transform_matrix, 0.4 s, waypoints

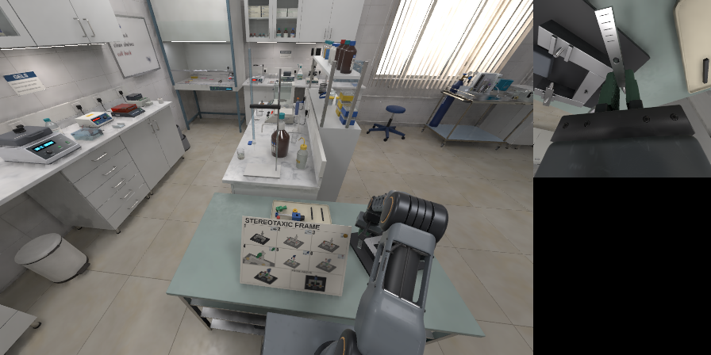R 559 -208 105, 4 0 -100, 40 92 1, 13. Base. Camera 25 177 830, 77 10 -63, 13 -99 0
matrix: -0.917 0.396 0.040 0.559 0.396 0.918 -0.004 -0.208 -0.038 0.012 -0.999 0.105; gripper: 0.013
base: 0.000 0.000 0.000

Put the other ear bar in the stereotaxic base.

matrix: -0.483 0.875 0.010 0.513 0.875 0.484 -0.004 -0.279 -0.008 0.006 -1.000 0.110; gripper: 0.000
base: 0.000 0.000 0.001
